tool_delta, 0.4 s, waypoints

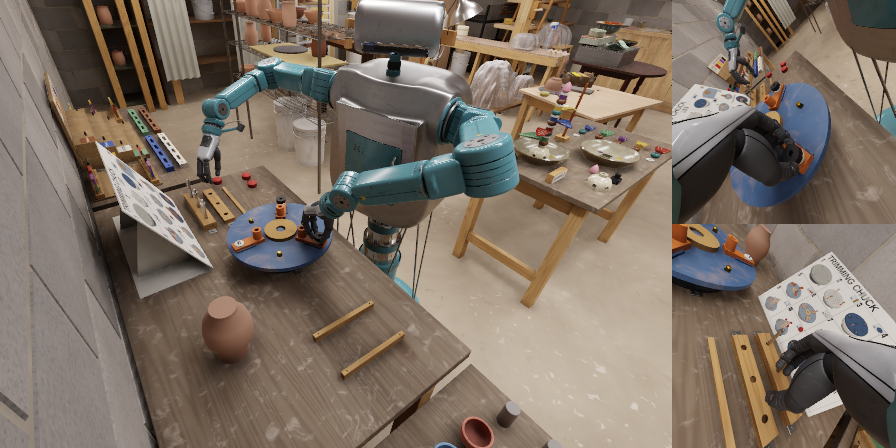R -401 594 1020, 0 100 0, -30 0 -95, 35, tips 15 22 124, 24 72 125, 6 71 126. L -28 588 709, 0 100 0, 73 0 -68, 19, tips 14 -29 124, 25 -66 126, 5 -61 124. Base. Camera 706, 2 61 79, 100 -3 0

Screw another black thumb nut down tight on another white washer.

R500500500t500499500i500500500m500500500 L502502499500501565485t505478493i497517494m500510495
